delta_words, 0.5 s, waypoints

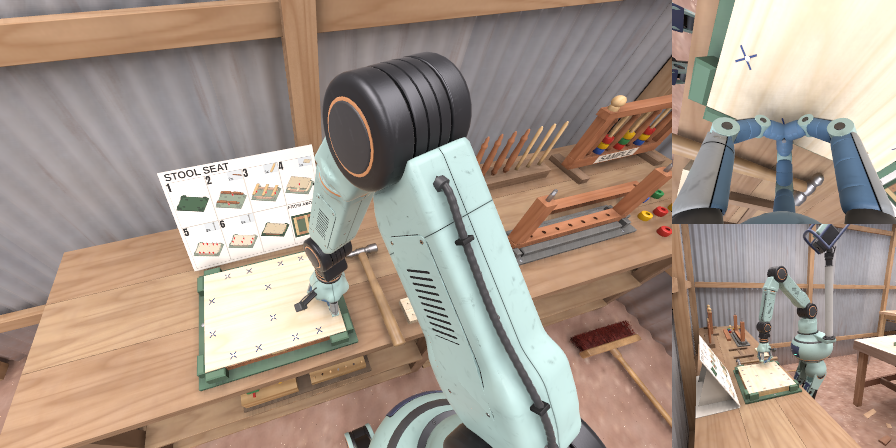R -18 728 331, 0 100 1, -29 -1 96, 0, tips 0 -5 130, 5 3 130, -6 4 130. Base. Head -16 51. Camera 1556, 0 77 63, 100 0 0

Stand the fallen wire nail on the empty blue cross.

R right 1 down 19 near 1 tipnear 1 open 18t500517487i477487477m522486478 B500500500
